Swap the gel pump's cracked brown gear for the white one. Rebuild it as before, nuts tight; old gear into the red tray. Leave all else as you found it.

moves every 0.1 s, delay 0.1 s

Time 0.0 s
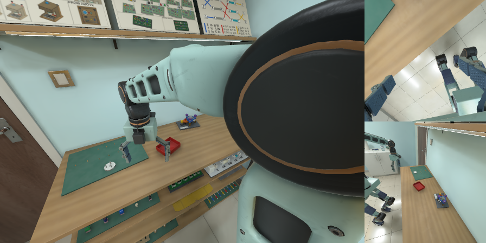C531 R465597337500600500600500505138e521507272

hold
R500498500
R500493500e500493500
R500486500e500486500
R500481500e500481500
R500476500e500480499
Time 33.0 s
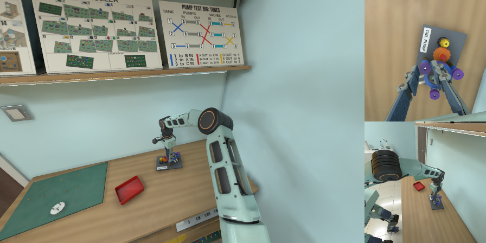C531 R477662402500600500459500591031e526554339

R499500500500556500500
R500500500500555500500
R500500500500556500500
R500500499500555500500
R500499499500556500500e488495496
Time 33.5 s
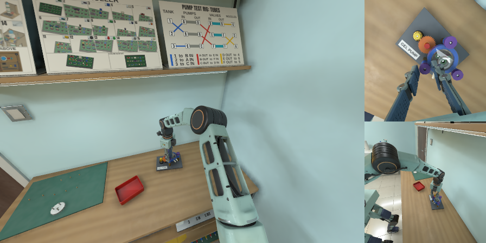C531 R477662402500600500559500581031e518550336

R500500500500555499500
R501501501500555499500
R499500500500555500500
R500499500500556500500
R500500500500555500500
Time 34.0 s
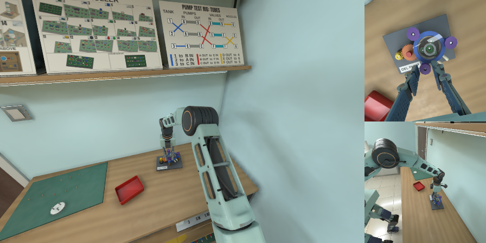C531 R477662402500600500599500490031e511549333

R500500500500555500500
R500500500500556500500
R500500500500556500500
R500500500500555499500e488499495
R500500500500555499500
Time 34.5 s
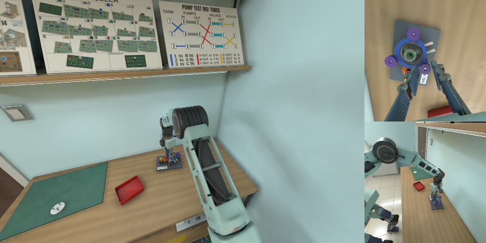C531 R477662402500600500542500409031e503548330

R500500500500555500500
R500500500501555500500
R500500500500551500500
R500500500500547500500
R500501500500536499500
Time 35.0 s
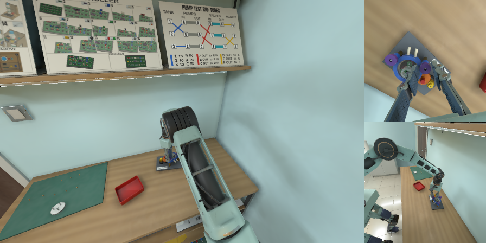C531 R477662402500600500448500415031e496549327

R500500499500524499500
R500500500500512500500
hold
hold
hold
R500500500500500500469
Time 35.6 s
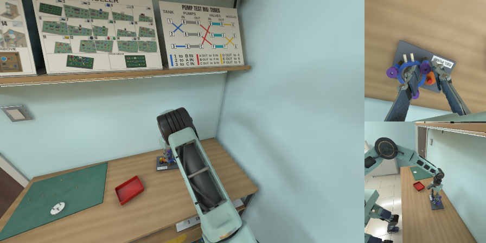C531 R477663401500600500430500428031e494549327

hold
hold
hold
hold
hold
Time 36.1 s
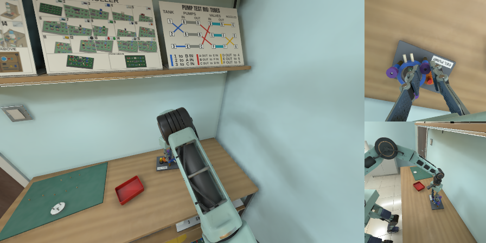C531 R477663401500600500430500429023e494549327

R500500500500496500500
R500500500500476500500
R500500500500456500500
R500500500500447500500
R500500500500445500500
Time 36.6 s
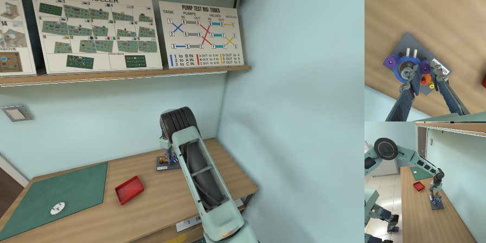C531 R477663401500600500477500403023e497548328

R500500500500444500500
R501500500500444500500
R500500500500444500500
R500500500499444500500
R500500500499445500500e519502507
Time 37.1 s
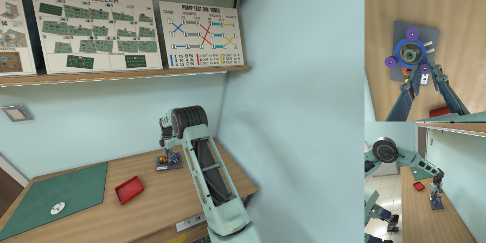C531 R477662402500600500573500432023e505548331

R501500500500445501500
R501500500499444501500
R500500500499444500500
R500500500500444500500
R500500500500445500500
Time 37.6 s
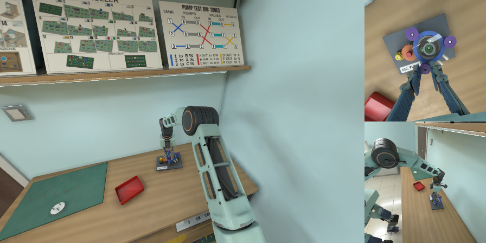C531 R477662402500600500596500529023e514549334

R500500500500445500500
R500500500500445500500
R500500500500445500500
R500500500500444500500
R500500500499444500500
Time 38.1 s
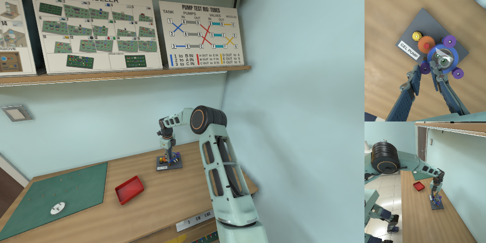C531 R477662402500600500524500597023e521552337

R500500500499444500500
R500500500500445500500
R500500500500445500500e515510506
R500500500499444500500
R500500500499445501500
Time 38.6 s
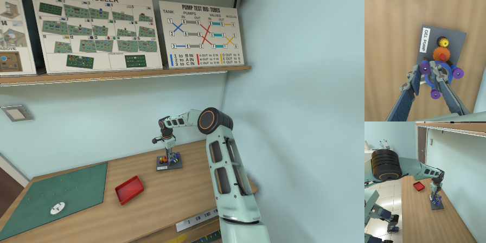C531 R477662402500600500429500570023e528556340

R500500500500448501500
R500500500500453500500
R500500500500464500500
R500500500500476500510
R500500500500488500508
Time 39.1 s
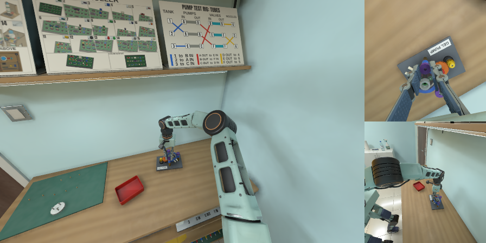C531 R477662402500600500400500502025e532560342

hold
hold
R500500500500503500500
R500500500500521500500
R500500500500540500500
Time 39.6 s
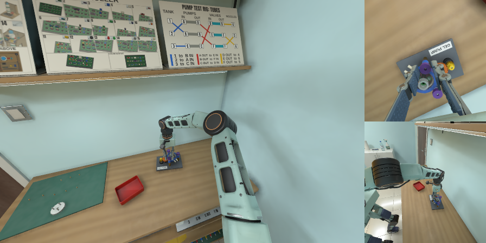C531 R477662402500600500401500511031e531559341

R500500500500549500500
R500500500500551500500e492494497
R500499500500551500500
R500500500500550500500
R500500500500551500500
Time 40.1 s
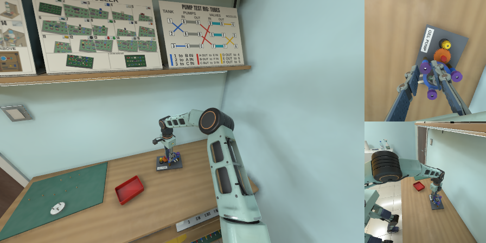C531 R477662402500600500451500587031e526555339

R500500500500551500500
R500500500500551500500
R500500500500551500500
R500500500500550500500
R500500500500550500500
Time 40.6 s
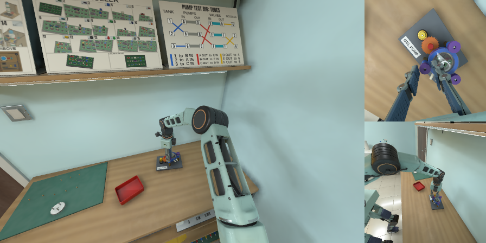C531 R477662402500600500542500591031e520551336

R500500499500551500500e490496497
R500500500500551500500
R500500500500551500500
R500500500500551500500
R500500500500550500500
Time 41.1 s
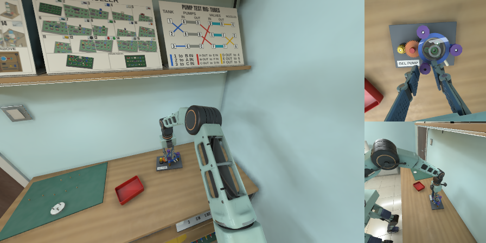C531 R477662402500600500598500518031e513549334

R500500500500550500500
R500500500499549500500
R500500500500545500500
R500500500500535500500
R500499500500524500500
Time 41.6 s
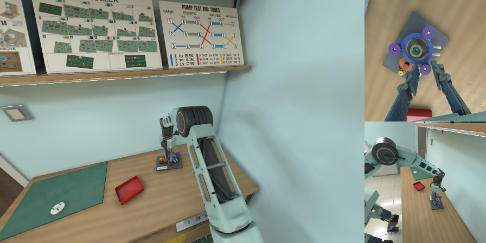C531 R477662402500600500579500439031e507548332

R500500500500512500500
R500500500
hold
hold
R500500500500500500469
hold
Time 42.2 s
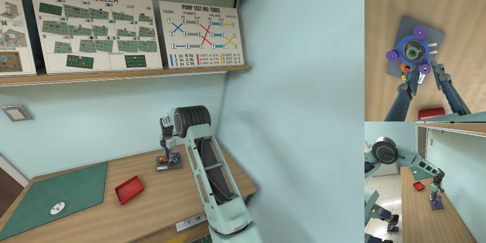C531 R477662402500600500572500430031e506548331

hold
hold
hold
hold
R500500500500496500500
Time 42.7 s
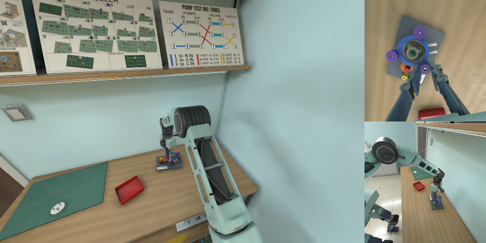C531 R477662402500600500572500430023e506548331

R500500500500478500500
R500500500500459500500
R500500500500449500500
R500500500500447500500
R500500500500447500500e516504507
